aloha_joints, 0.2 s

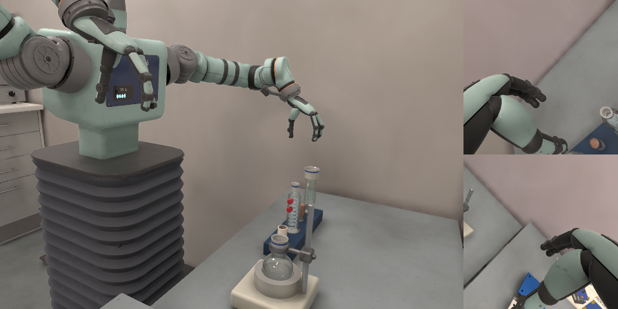R joints 16 136 -4 130 115 -46 60, 397 -318 445, 0 0 -100, 100 0 0, 81, tips 13 -10 103, 18 89 104, 3 90 105. L joints 51 72 -41 122 80 -92 87, 486 254 306, 0 0 -100, -100 0 0, 56, tips 13 -5 105, 20 -73 106, 5 -74 105. Torso joints 275. Base. Camera 774 -661 496, -48 84 -26, 87 50 2
[0.893, 1.256, -0.721, 2.130, 1.396, -1.598, 1.518, 0.70, 0.013, -0.005, 0.105, 0.020, -0.073, 0.106, 0.005, -0.074, 0.105, 0.276, 2.370, -0.076, 2.269, 2.005, -0.795, 1.047, 1.00, 0.013, -0.010, 0.103, 0.018, 0.089, 0.104, 0.003, 0.090, 0.105, 0.275, 0.000, 0.000, 0.000]

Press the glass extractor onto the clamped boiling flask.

[0.758, 1.341, -0.668, 2.075, 1.335, -1.411, 1.347, 0.70, 0.013, -0.005, 0.105, 0.020, -0.074, 0.106, 0.005, -0.074, 0.105, 0.273, 2.371, -0.073, 2.269, 2.005, -0.795, 1.048, 1.00, 0.013, -0.010, 0.103, 0.018, 0.089, 0.104, 0.003, 0.090, 0.105, 0.275, 0.000, 0.000, 0.000]
